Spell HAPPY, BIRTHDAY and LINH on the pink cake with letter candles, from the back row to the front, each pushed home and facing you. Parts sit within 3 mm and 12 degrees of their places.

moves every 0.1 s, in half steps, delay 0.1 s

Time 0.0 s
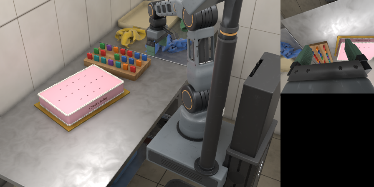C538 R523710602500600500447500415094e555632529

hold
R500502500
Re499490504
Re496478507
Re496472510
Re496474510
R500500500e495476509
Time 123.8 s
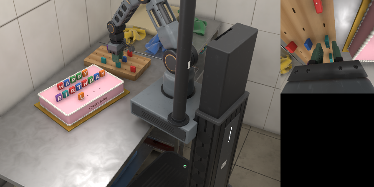C538 R474753649500600499452500412028e513640607

R500524500
R500534500
R500538500500500500472
R500530500
R500516500
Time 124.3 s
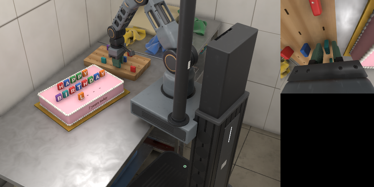C538 R474761649500600499452500412028e510644610

R500506500
hold
hold
hold
hold
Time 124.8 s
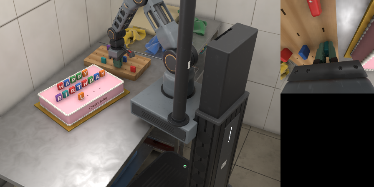C538 R474762649500600499452500412011e509645611

hold
R500484500
R500466500
R501446498
R500432500
R500428500
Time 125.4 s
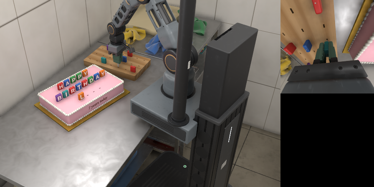C538 R474751648500600500452500412011e514639606

R499434497500502500500
R494458480500514500500
R485482457500528500500
R474496423500550500500
R464500395500570500500
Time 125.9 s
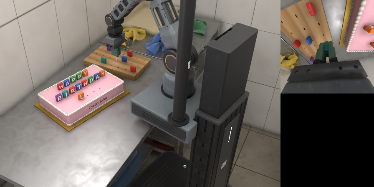C538 R471741639500600500434500425011e517633597

R459500377499582502500
R458500372497586501500
R456500366497590501500
R454500367497590501500
R452502373499588502500
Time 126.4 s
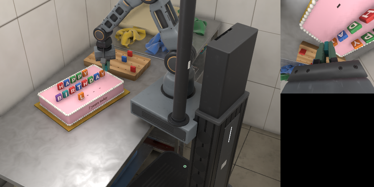C538 R459741604500600500400500496011e515631583

R448506379497588501500
R439508393497584501500
R435510409499578502500
R449510435499558502500
R468508462497536501500
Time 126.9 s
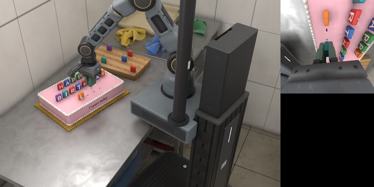C538 R445743578500600501422500563011e506634574

R484504485497516501500
hold
hold
hold
R500508500
R500516500502502501500
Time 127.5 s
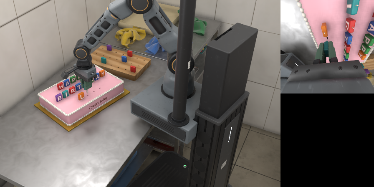C538 R443744576500600499427500568011e504635573

R500524500
R500528500500500500500
R500530500
R499526502
R500520500
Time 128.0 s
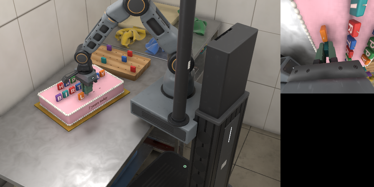C538 R442751576500600500427500568011e499638573

R500514500500500500517
R500508500
hold
hold
hold
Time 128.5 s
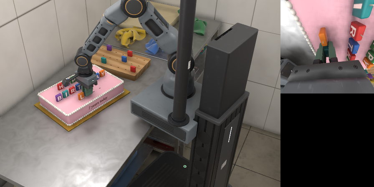C538 R442754576500600500427500568024e498639573

hold
hold
hold
R500488500
R502474501
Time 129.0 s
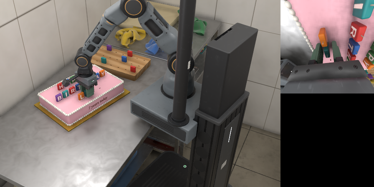C538 R442753576500600500427500569028e499639573

R502460501
R501454506500498500500
R502464526500488500500
R508480550500476500500
R512490584500464500500
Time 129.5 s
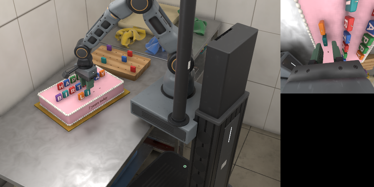C538 R443744582500600500421500561028e505635575

R515498608501454498500
R516500621501446498500
R519500625502444501500
R520500626502444501500
R519500627503444499500
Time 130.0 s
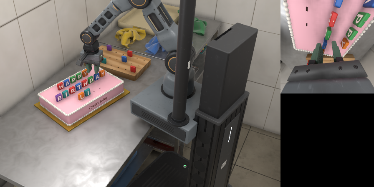C538 R448743614499600499401500517028e506636588

R516500625503444499500
R517500626501442498500
R519500625501444498500
R517502626502444501500
R517506626502444501500
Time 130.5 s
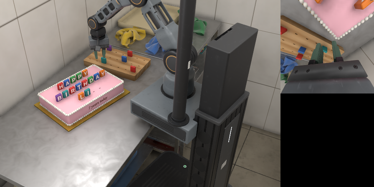C538 R453743648500600499406499465028e506643604

R519512625503444499500
R517520626503444499500
R517528624501444498500
R516534618501446498500
R515534608502452501500
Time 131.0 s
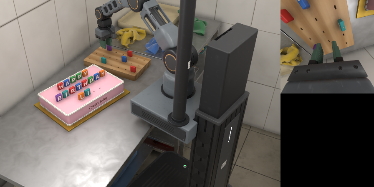C538 R458749681500600499436500423028e505660623

R509526580502464501500
R506516549502478501500
R502506523503490499500
hold
R498500499500500500500
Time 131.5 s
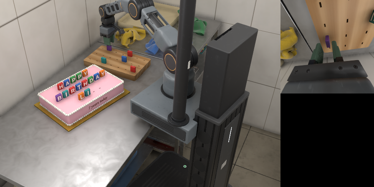C538 R459753693500600500452500412028e505670629

hold
hold
R497512501
R497526501
R498538499
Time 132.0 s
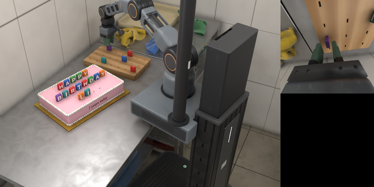C538 R459756693500600500452500412028e504672630

R500540500500500500472
R500530500
R499516502
R500506500
hold
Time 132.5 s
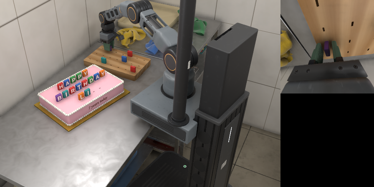C538 R459762693500600500452500412020e503676631

R500500500
hold
hold
hold
R500484500
R500466500
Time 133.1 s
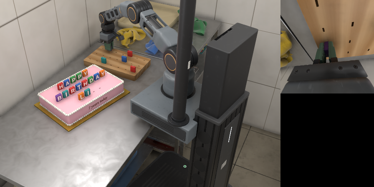C538 R459761693500600500452500412011e504675631

R501444498
R501428498
R500424500
R501436496
R502458475500510500500
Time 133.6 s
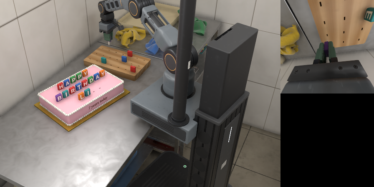C538 R459743692500600500451500413011e506666628

R504480447500522500500
R506494408500538500500
R508500376500550500500
R509500355500558500500
R510500346497564501500
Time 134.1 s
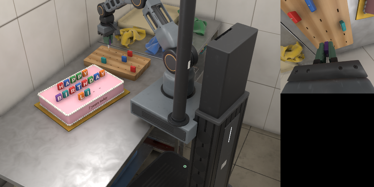C538 R461741666500600501423501437011e509646612

R511500342497566501500
R510500344497564501500
R510500344497564501500
R510500344497566501500
R506500346497566501500
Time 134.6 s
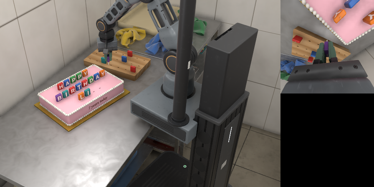C538 R464741619500600501400500499011e515632590

R497500355497564501500
R478502370498564499500
R458506389498564499500
R443510412497562501500
R439510429497556501500
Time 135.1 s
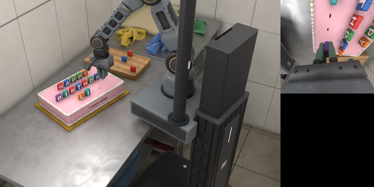C538 R457742591500600501414500551011e513630578

R452508449499540502500
R468506469499526502500
R483504486499512502500
hold
hold
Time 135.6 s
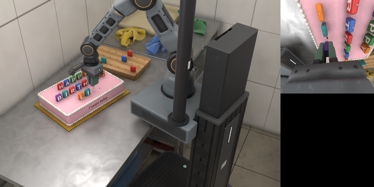C538 R449744583500600500427500568011e508633576

hold
R500506500
R500514500
R500522500
R500528500
R500530500
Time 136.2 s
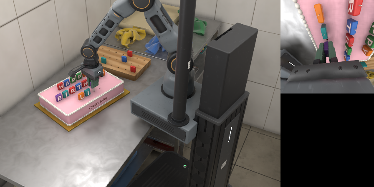C538 R449748583500600500427500568011e505635576

R500528500
R500522500
R500514500500502500517
hold
R499502502500500500500
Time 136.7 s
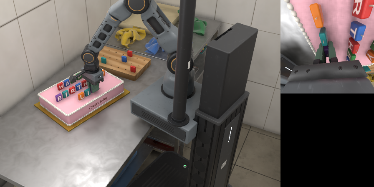C538 R449753583500600500427500569011e502637576

hold
hold
hold
hold
hold
R503488499
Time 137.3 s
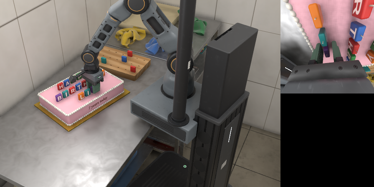C538 R449753583500600500427500568028e502637576

R503474499
R502462501
R502456504500496500500
R514466519500482500500
R531478537500466500500
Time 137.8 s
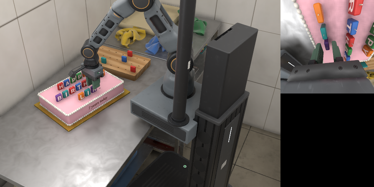C538 R450745584499600500425500566028e509633576

R550490559500444500500
R564498578501426498500
R570500587501418498500
R573502589501414498500
R575506590503412499500
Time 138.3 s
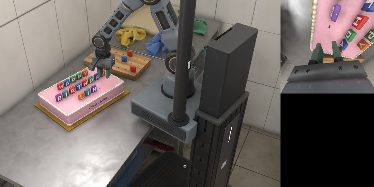C538 R465743603500600499401500511028e518629583

R575512590503412499500
R575520590501414498500
R575530590501414498500
R570534587503418499500
R564534578503426499500
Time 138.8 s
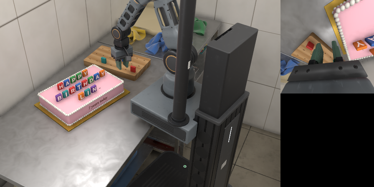C538 R485748627500600499424499435028e523630594

R546526557501446498500
R529516536501466498500
R512508518503482499500
R504502505
R500500500500500500500
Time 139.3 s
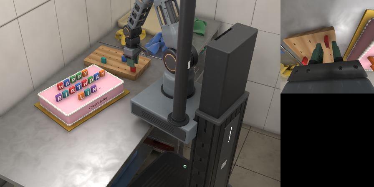C538 R494753638500600500452500412028e523632600

R500500500
hold
R500502500
R500512500
R500522500
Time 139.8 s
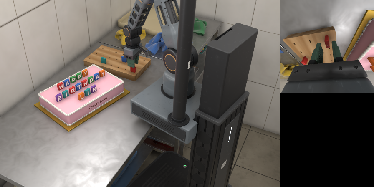C538 R494754637500600500452500412028e523633601

R502534501
R502538501500500500472
R500530500
R500516500
R500506500
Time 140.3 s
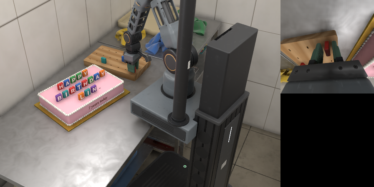C538 R494762638500600500452500412022e519637606

hold
hold
hold
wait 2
R500484500
R500466500
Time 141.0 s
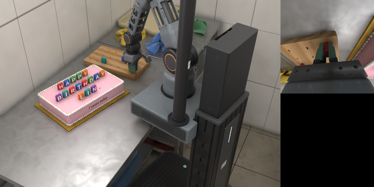C538 R494760638500600500452500412011e520636606

R501446498
R500430500
R500426500
R498436496500504500500
R488460485500518500500
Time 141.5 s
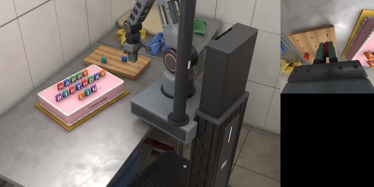C538 R494744637500600500451500413011e528629594

R473482468498534499500
R453494440498562499500
R436498419500586500500
R431500409499596502500
R429502408499598502500
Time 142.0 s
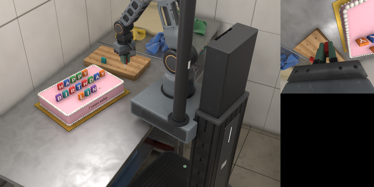C538 R479741618501600500406501466011e526627587

R427502407499602502500
R423504406499602502500
R423508409498600503500
R425512414498598503500
R439510433497578501500
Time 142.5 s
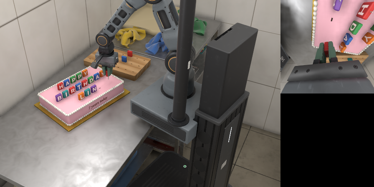C538 R461743596500600501412500548011e516630580

R458508455497552501500
R479504477499528502500
hold
hold
hold
